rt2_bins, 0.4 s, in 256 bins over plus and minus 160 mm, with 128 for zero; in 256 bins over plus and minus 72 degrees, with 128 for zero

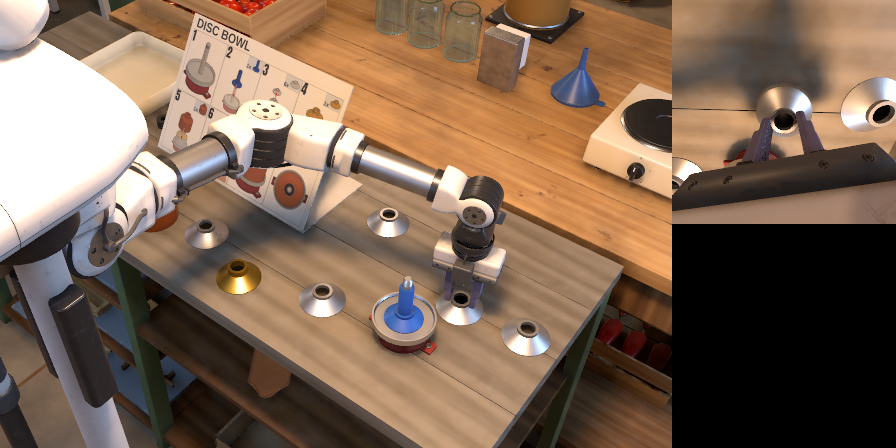R 735 -325 31, 0 1 -100, 25 -97 -1, 34. Base. Camera -151 -725 1087, 58 44 -68, 62 -79 1

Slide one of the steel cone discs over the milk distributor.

0 128 128 142 128 128 128 204 128 128 128
